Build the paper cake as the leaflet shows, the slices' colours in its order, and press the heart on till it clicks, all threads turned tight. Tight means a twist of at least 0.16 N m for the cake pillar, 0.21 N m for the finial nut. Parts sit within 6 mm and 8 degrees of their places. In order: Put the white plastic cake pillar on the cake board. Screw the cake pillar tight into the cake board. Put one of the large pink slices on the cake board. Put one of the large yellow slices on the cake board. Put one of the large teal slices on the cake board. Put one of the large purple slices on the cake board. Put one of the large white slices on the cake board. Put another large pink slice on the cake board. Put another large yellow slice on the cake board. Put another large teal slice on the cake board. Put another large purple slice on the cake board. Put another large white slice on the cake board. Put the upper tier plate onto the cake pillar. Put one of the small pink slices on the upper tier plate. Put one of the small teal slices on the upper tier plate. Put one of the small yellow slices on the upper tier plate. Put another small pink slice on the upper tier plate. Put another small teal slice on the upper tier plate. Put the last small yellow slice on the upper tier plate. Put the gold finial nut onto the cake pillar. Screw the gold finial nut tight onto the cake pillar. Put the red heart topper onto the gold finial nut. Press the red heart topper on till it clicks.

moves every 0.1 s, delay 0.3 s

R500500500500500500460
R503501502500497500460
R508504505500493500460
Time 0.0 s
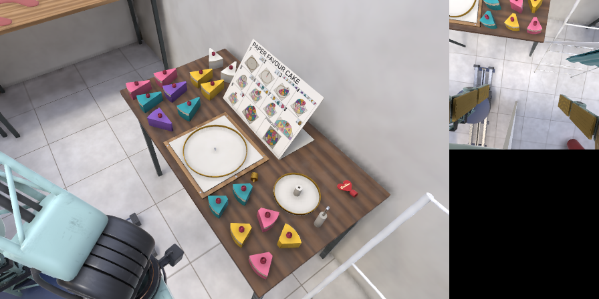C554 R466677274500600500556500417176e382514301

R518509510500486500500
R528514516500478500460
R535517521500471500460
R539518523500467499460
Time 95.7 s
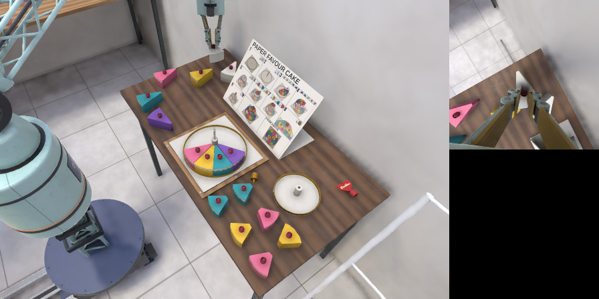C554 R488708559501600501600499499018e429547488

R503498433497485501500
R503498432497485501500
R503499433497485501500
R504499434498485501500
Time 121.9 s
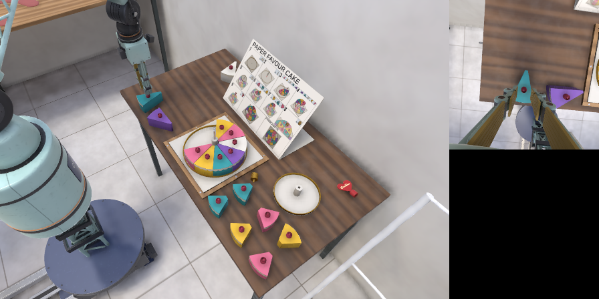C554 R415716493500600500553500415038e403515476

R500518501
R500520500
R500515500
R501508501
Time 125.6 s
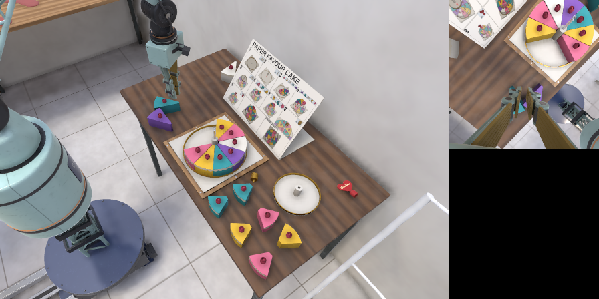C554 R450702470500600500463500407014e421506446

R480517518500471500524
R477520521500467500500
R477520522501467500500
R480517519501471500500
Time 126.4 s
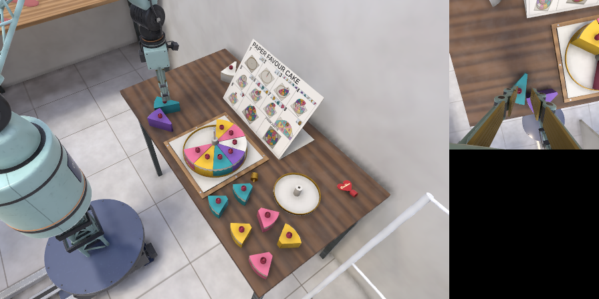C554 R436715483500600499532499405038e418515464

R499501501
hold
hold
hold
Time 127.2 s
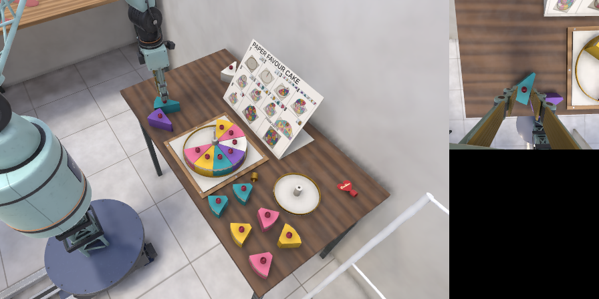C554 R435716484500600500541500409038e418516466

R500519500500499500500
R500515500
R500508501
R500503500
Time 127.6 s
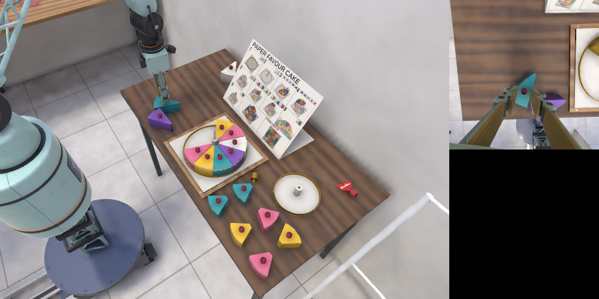C554 R435723484499600500541500409038e422522470

hold
hold
R499499499500500500476
hold
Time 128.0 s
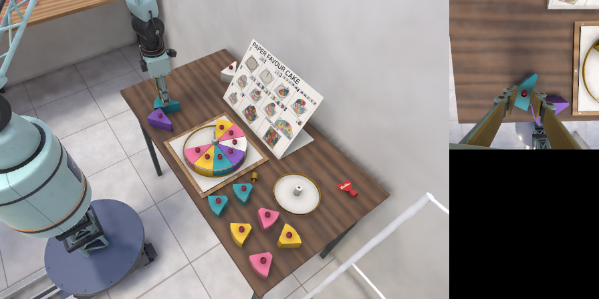C554 R435725485500600500541500409038e423524471

R500500500
hold
hold
hold
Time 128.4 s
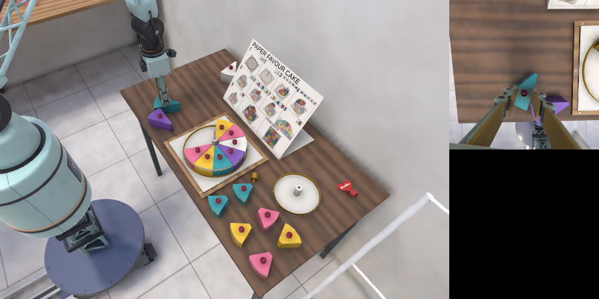C554 R435725484500600500541500409027e423524471

hold
R500500500500500500494
hold
hold
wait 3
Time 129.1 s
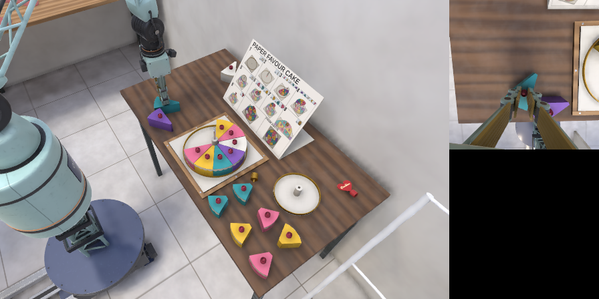C554 R435725485500600500541500409018e423524471

R500493500
R500483500500501499500
R501468499
R503458498499502500500
R510458492499508501500
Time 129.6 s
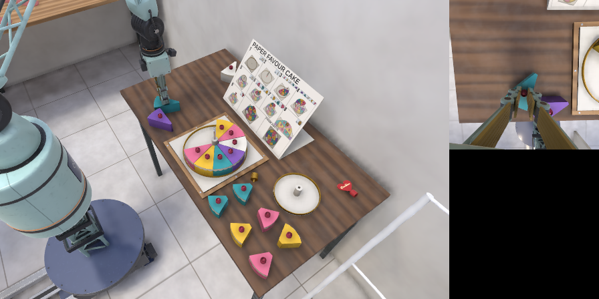C554 R435722484500600500541500409018e421521469

R519467486499514501500
R531480478500522501500
R539490471500528500500
R544498467500532500500
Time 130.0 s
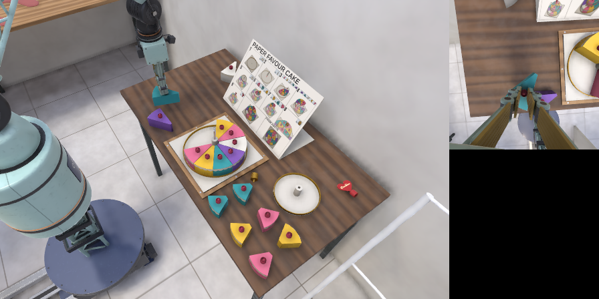C554 R439706481501600500531500405018e415508457

R546500465499534499500
R548501464498534499500
R547501464498534498500
R546502466498533498500
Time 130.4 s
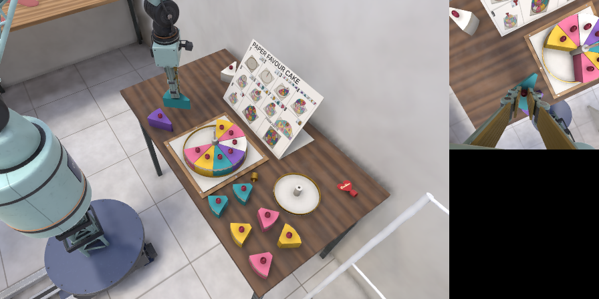C554 R456703468499600501486501401018e425507444

R542502468498531498500
R536502473498526498500
R529501479499520498500
R519500486499514498500
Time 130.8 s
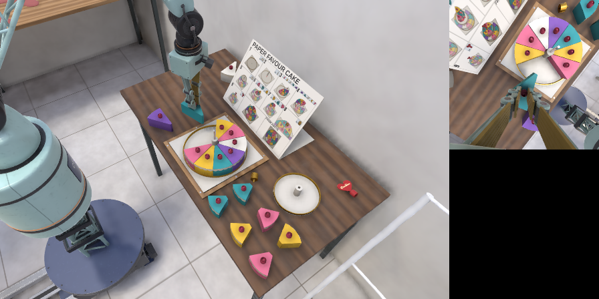C554 R475704454498600501441500419018e436510432

R512500491499509498500
R505501496
hold
R500500500
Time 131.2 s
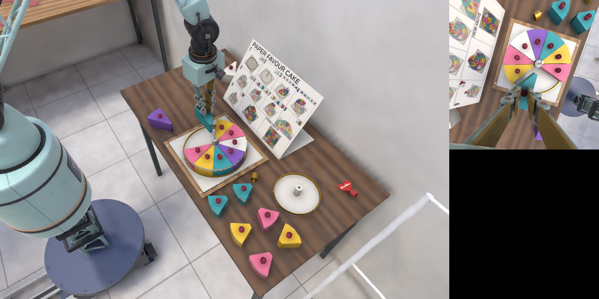C554 R484704447499600501425500434018e441511427

hold
hold
hold
hold
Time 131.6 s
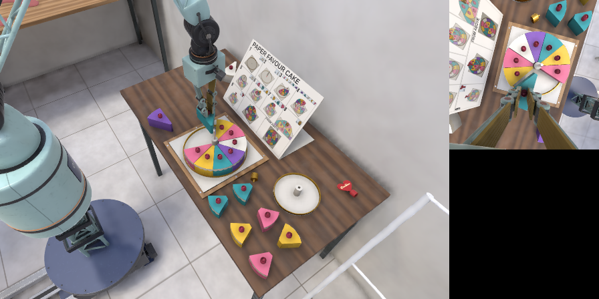C554 R485704447500600500424500435018e440511427

R500500501
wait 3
R501504499
R501510498
R502517497500499500500
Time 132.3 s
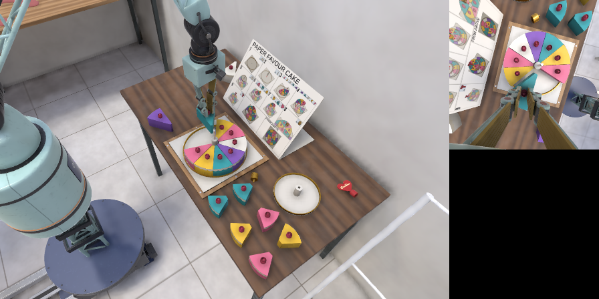C554 R485704447500600500424500435018e441511427

R502522496
R503523495
R503522494
R502518494
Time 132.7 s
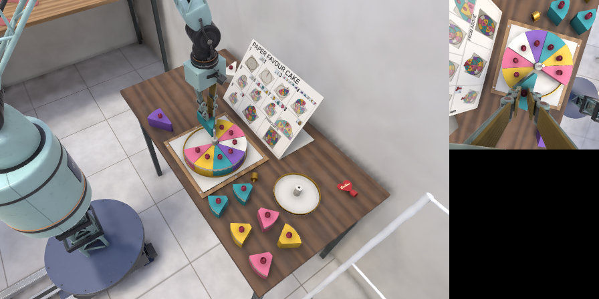C554 R485710446500600500425500434018e445516428

R502515496
R501512498500499500500
R500509500
R500507501500500500500
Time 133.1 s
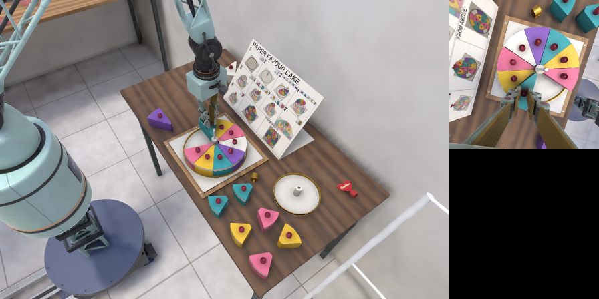C554 R486719444500600500425500434018e451522429

R500504501500500500511
hold
hold
hold
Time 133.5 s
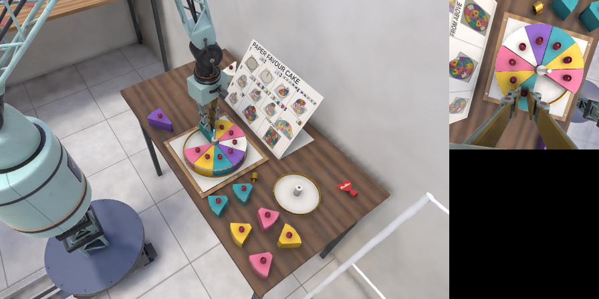C554 R486722444500600500425500434018e454525430

hold
hold
hold
hold
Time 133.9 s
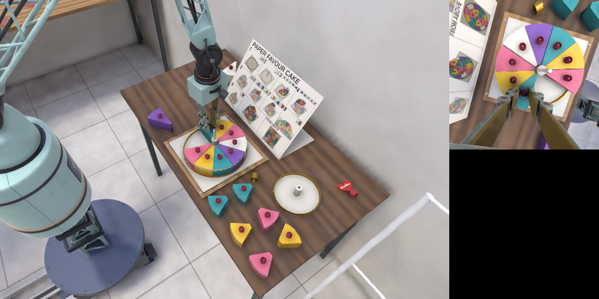C554 R486722444500600500425500433029e454525430

R497494500
R493486502
R483477506500499500500
R472474510500497500509
R459479514500495500500
R448488518500494500500
R443497520500494501500
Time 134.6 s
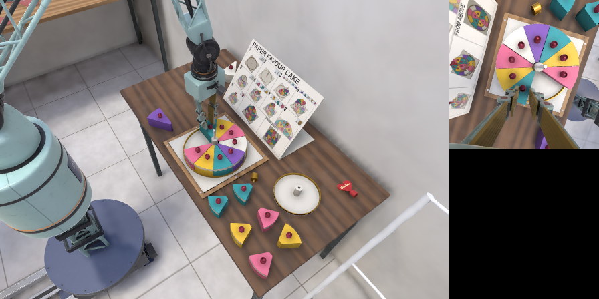C554 R482715446500600500426500433029e445517430

R441501520500493501500
R442506519500493502500
R445510519500494502500
R454511516499495502500
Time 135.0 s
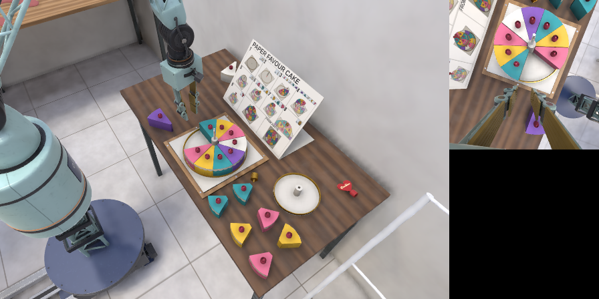C554 R460710453502600500432501427038e433511440

R464510512499496502500
R476508508
R486506505499499501500
R494502502
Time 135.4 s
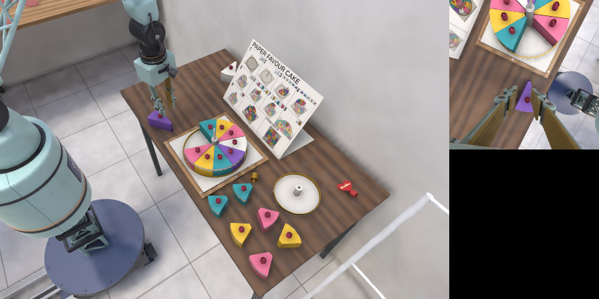C554 R438714461501600501439501421038e426513452

hold
hold
hold
R500506500500500500500
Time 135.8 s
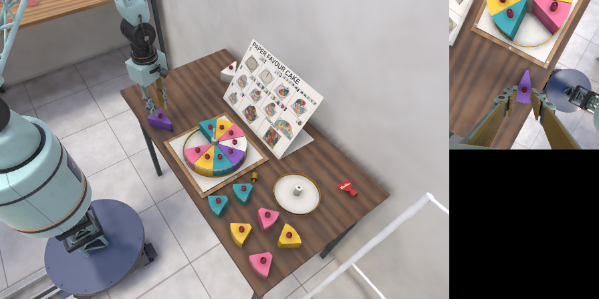C554 R432716463500600500440500420038e425514456

R500513500
R500519500500501500500
R500520499
R500515499
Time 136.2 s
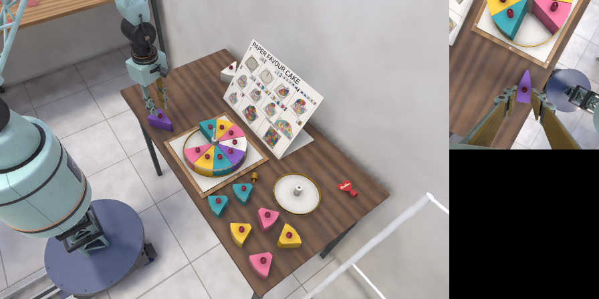C554 R433718462500600500440500420038e427516457

R500508500
R500502500
hold
hold
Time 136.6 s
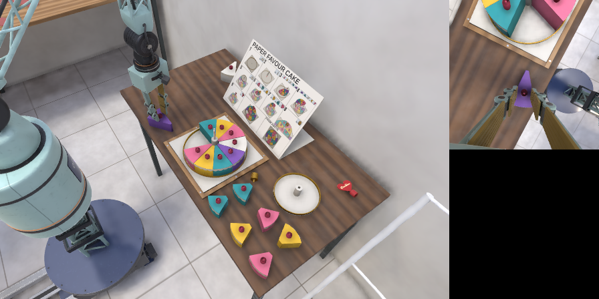C554 R433725462500600500439500421038e431522461

R500500500500501500477
hold
hold
hold
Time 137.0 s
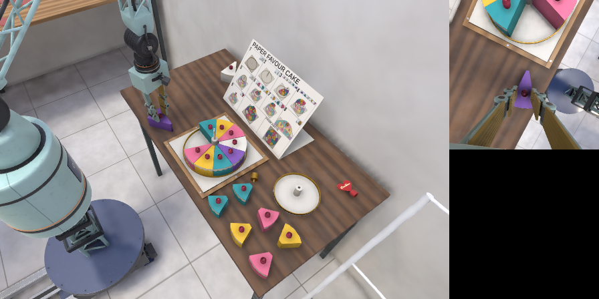C554 R433725462500600500439500421038e431522461

R500500500500500500493
hold
hold
hold
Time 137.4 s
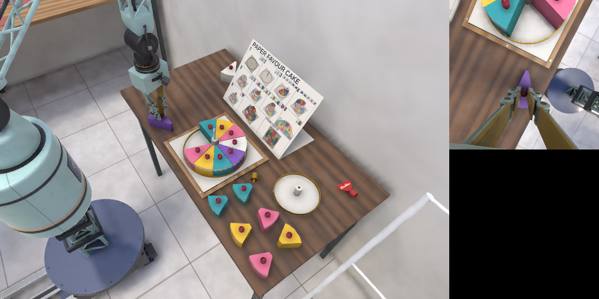C554 R433725462500600500439500421018e431523461

R501492499500499500500
R505483497
R515473491
R527470485
R540473477500501500500
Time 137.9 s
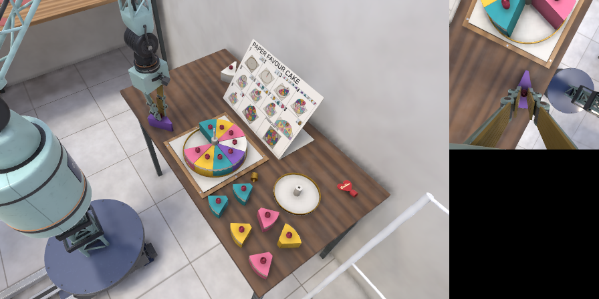C554 R433723462500600500439500421018e430519458

R550479472
R556484468
R555485468499501499500
R548488472
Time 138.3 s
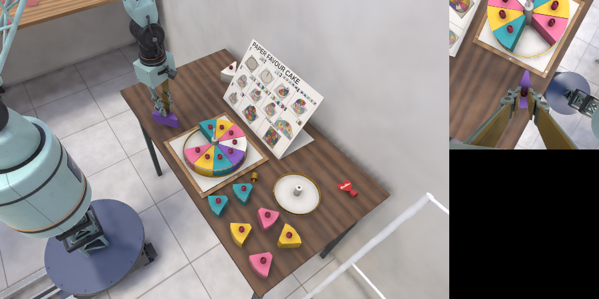C554 R446712455500600501439500421018e431510441

R539490477498501498500
R527494484
R516496490
R507499496
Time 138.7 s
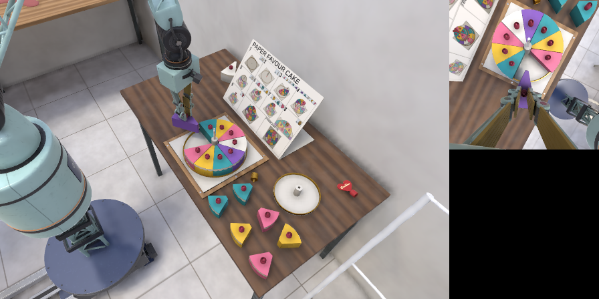C554 R467706443499600501438500421018e437508425

hold
hold
hold
R501504500
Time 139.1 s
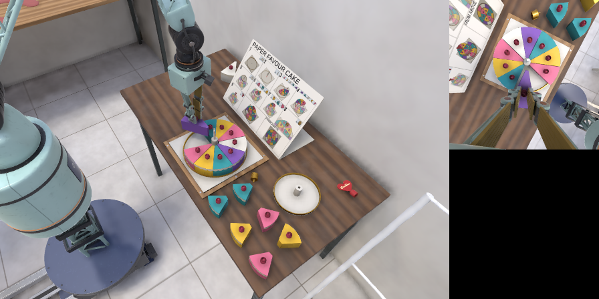C554 R473704439500600500438500422018e438508423

R502509499
R503517498
R504521498
R506523498
